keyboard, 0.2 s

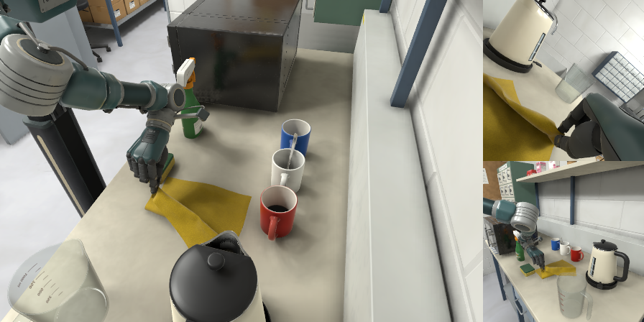R -214 558 504, -9 92 -38, -22 -39 -90, 0, tips 14 39 125, 17 52 126, 6 45 63, -10 41 57, -22 42 51. Camera 621, -1 69 73, 100 1 0

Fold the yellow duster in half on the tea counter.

> a1 s1 ring 0 2 -1
